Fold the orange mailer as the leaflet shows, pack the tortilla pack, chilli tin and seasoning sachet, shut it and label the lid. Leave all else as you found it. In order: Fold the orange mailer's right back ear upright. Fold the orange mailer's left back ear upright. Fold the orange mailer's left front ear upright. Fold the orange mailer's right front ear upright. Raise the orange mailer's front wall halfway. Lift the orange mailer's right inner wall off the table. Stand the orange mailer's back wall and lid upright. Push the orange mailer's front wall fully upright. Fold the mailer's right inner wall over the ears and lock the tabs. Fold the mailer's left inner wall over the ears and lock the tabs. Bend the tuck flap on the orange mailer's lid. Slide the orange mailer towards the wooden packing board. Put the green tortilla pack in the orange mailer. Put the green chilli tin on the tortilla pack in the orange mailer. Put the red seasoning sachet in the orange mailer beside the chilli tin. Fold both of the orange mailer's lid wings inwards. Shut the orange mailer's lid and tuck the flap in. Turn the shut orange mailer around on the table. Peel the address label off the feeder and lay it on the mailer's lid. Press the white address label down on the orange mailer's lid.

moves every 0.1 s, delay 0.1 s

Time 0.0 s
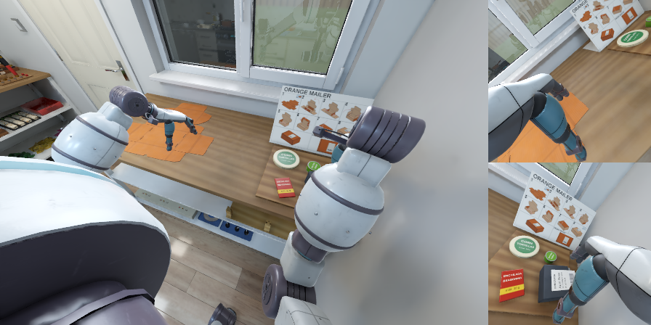C548 R571603336500600500557500582119t521486652i530630654m506630655e527641259 L429621396501600501442501419119t521513652i530370654m506370654e356610288 E535548

hold
R500500499504500497500e508508489
R499500498511500492500e523520470
R499501496515500489500e537528455
R498501496517500489500e545527448
R498501496517500489500e549522446
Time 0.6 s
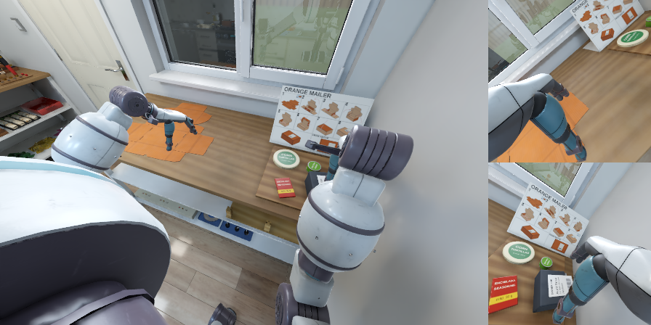C548 R571603335513598518556478580119t521486652i530630654m506630655e540650244 L429621396501600500442501419119t521513652i530370654m506370654e356610288 E535548

R498502497517500489500e552518444
R498502498513499491500e541511457
R498502499507499496500
R499500500
hold
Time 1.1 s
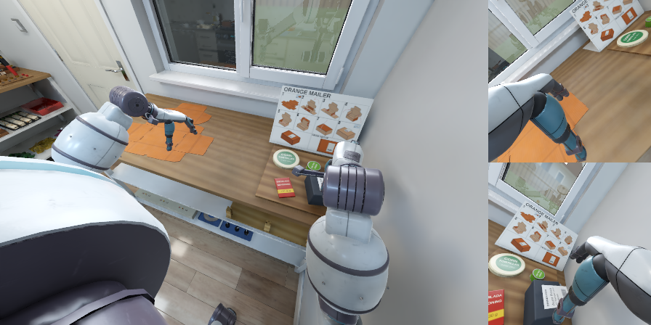C548 R571603335524591534552458574119t521486652i530630654m506630655e555655228 L429621396501600501442501419119t521513652i530370654m506370654e356610288 E535548

hold
hold
B500502501
B500504501
B499507502
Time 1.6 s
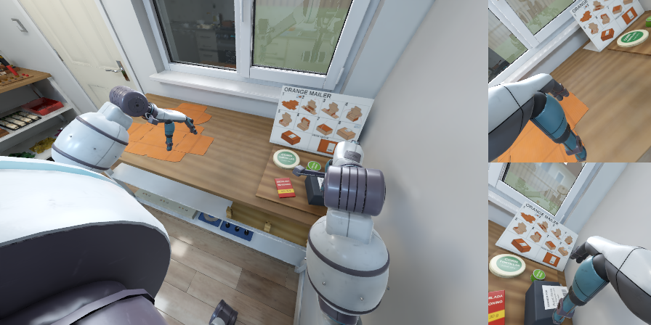C548 R571603335524591534552458574119t521486652i530630654m506630654e555655228 L429621396500600501442501419119t521513652i530370654m506370654e356610288 E535548

B499510503
B499512504
B499514504
B499516504
B499518505
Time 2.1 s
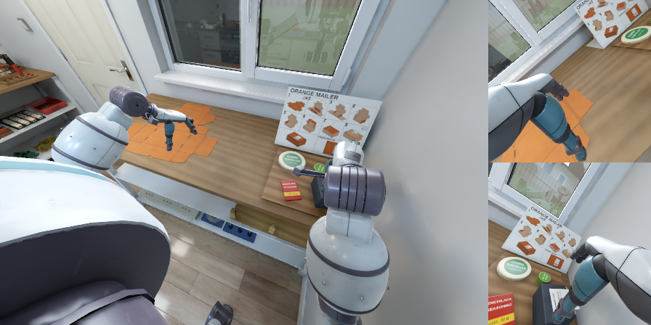C548 R571603335524591534552458574119t521486652i530630654m506630655e555655228 L429621396501600501442501419119t521513652i530370654m506370654e356610288 E535548

B499520506
B499522507
B498524507
B498526508
B498528508
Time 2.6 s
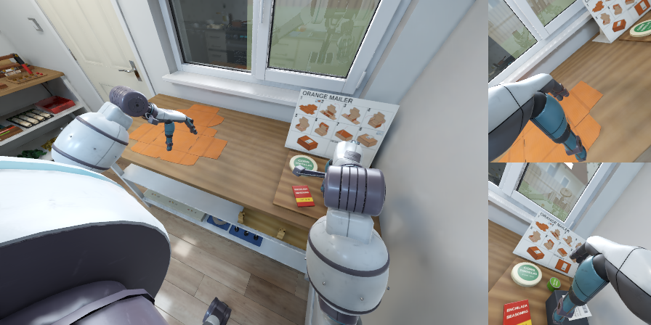C548 R571603335524591534552458574119t521486652i530630654m506630654e556655227 L429621396501600501442501419119t521513652i530370654m506370654e357610287 E535548

B498529509
B498531509
B498533510
B498535510
B497536510
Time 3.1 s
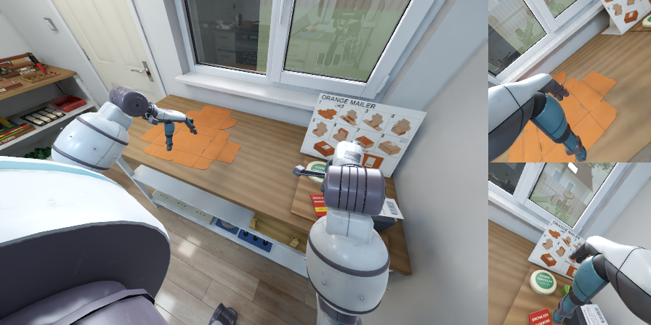C548 R571603335524591534552458574119t521486652i530630654m506630655e555655228 L429621396501600501442501419119t521513652i530370654m506370654e356610288 E535548

B497537511
B497538511
B497539512
B497540512
B497541512
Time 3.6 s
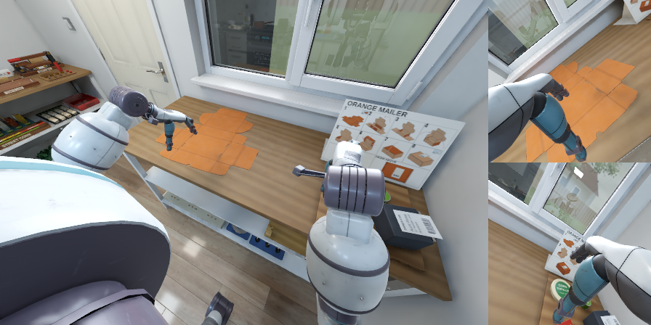C548 R571603335524591534552458574119t521486652i530630654m506630655e557655226 L429621396501600501442501419119t521513652i530370654m506370654e358610287 E535548

B497542512
B497542513
B497543513
B497543513
B497543513
